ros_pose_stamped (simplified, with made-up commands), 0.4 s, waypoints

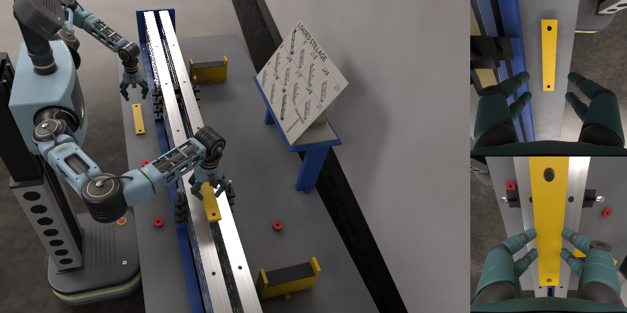R 479 -355 305, 0 0 -100, 100 2 0, 33, tips 19 -24 130, 19 26 131, -19 25 131, -19 -24 131. L 297 354 148, 0 0 -100, -100 -2 0, 56, tips 19 36 131, 19 -36 131, -19 -36 131, -19 36 131. Base. Camera 307 -1061 1265, 23 64 -74, 96 -25 8
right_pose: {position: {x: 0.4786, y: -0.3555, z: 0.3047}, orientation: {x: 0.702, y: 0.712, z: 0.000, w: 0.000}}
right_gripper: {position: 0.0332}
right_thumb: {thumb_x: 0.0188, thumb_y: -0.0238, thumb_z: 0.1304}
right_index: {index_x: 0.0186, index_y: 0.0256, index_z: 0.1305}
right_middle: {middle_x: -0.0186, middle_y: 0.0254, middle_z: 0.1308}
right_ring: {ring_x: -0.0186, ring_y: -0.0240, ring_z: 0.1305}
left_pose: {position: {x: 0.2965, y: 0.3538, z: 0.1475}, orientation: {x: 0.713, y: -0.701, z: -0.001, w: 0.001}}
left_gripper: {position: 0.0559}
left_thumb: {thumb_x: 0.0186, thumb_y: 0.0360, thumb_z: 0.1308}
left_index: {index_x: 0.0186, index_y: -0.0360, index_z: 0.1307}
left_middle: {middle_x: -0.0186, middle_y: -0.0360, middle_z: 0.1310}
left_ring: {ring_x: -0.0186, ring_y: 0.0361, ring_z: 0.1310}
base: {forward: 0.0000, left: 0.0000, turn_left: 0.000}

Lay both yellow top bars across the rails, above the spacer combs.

right_pose: {position: {x: 0.4783, y: -0.3555, z: 0.3056}, orientation: {x: 0.702, y: 0.712, z: 0.000, w: 0.000}}
right_gripper: {position: 0.0182}
right_thumb: {thumb_x: 0.0188, thumb_y: -0.0008, thumb_z: 0.1214}
right_index: {index_x: 0.0186, index_y: -0.0124, index_z: 0.1115}
right_middle: {middle_x: -0.0186, middle_y: -0.0129, middle_z: 0.1116}
right_ring: {ring_x: -0.0186, ring_y: 0.0113, ring_z: 0.1129}
left_pose: {position: {x: 0.2959, y: 0.3475, z: 0.0124}, orientation: {x: 0.713, y: -0.701, z: 0.001, w: 0.000}}
left_gripper: {position: 0.0558}
left_thumb: {thumb_x: 0.0186, thumb_y: 0.0362, thumb_z: 0.1309}
left_index: {index_x: 0.0186, index_y: -0.0363, index_z: 0.1308}
left_middle: {middle_x: -0.0186, middle_y: -0.0364, middle_z: 0.1311}
left_ring: {ring_x: -0.0186, ring_y: 0.0362, ring_z: 0.1308}
base: {forward: 0.0002, left: 0.0000, turn_left: 0.000}
